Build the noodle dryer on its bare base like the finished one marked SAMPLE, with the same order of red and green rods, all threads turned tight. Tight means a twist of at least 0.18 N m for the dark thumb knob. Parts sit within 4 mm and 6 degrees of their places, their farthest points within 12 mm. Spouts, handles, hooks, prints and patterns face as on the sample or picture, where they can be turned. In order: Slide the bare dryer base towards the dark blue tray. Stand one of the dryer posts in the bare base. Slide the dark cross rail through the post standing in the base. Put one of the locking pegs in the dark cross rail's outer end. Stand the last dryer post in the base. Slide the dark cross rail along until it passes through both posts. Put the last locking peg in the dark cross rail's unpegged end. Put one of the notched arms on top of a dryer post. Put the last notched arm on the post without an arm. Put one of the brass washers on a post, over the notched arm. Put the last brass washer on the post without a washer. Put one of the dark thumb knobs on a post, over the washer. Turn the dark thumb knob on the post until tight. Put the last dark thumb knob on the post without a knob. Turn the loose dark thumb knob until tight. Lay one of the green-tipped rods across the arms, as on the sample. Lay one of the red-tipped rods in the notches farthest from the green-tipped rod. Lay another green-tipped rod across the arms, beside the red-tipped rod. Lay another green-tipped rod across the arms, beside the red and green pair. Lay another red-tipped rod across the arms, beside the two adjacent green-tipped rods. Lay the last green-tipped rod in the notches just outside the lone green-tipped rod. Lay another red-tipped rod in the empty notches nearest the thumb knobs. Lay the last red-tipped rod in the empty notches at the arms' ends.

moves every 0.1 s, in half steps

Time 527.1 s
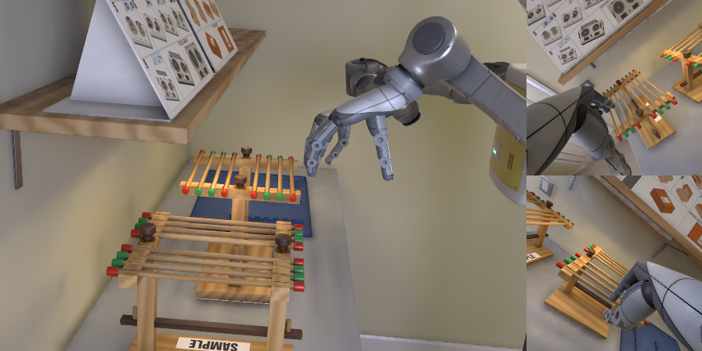C518 R542607615479598502402479505012t515531634i517570635m507547580r489543571e578570702 L539575490500600500600500493103t509510633i525388635m506387635r489387631e626566438

Rt499490500i500511500
Rt498489500i499511500
Rt498489500i500511500
Rt499490500i500509500
Ri500506500
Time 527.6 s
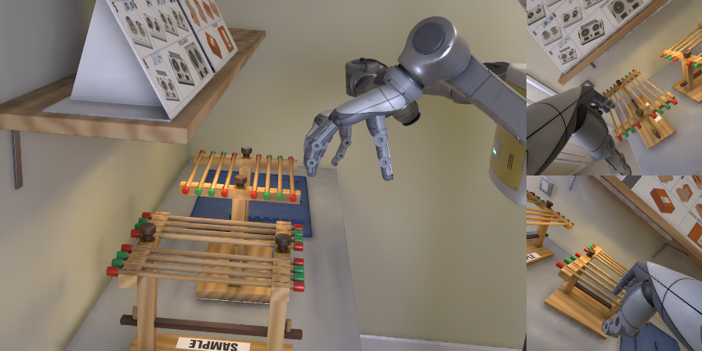C518 R542607615479598502402479504036t513515634i516587636m507547580r489543571e578570702 L539575490500600500600500493103t509510633i525388635m506387635r489387631e626566438

hold
hold
hold
hold
hold
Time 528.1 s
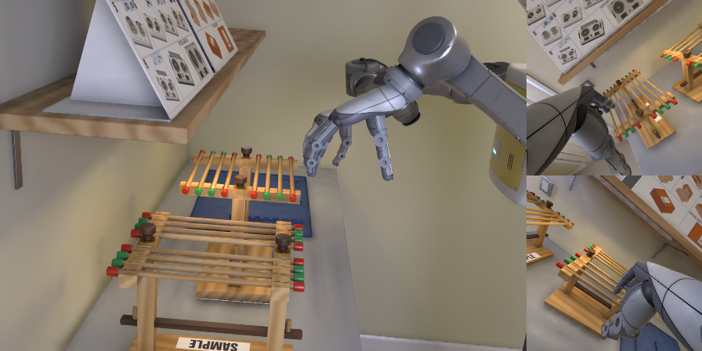C518 R542607615479598502402479504039t512513634i516589636m507547580r489543571e578570702 L539575490500600500600500493103t509510633i525388635m506387635r489387631e626566438

hold
hold
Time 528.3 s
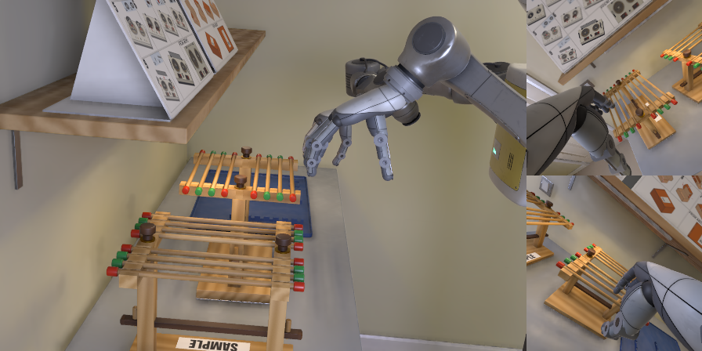C518 R542607615479598502402479504039t512513634i516589636m507547580r489543571e578570702 L539575490500600500600500493103t509510633i525388635m506387635r489387631e626566438

hold
hold
hold
hold
hold
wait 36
done
